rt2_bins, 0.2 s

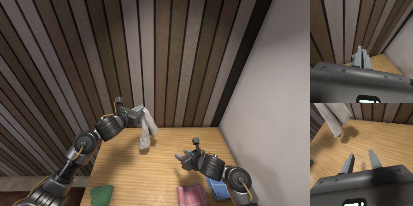R 520 -135 979, 66 37 -66, 48 -88 -1, 43. L 646 71 1177, 84 -47 -25, -49 -87 1, 3. Base. Head 0 38. Camera 137 0 1609, 79 0 -62, 0 -100 0

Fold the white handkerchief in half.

0 131 130 131 130 119 137 155 129 127 127 128 126 113 242 128 128 128 128 128
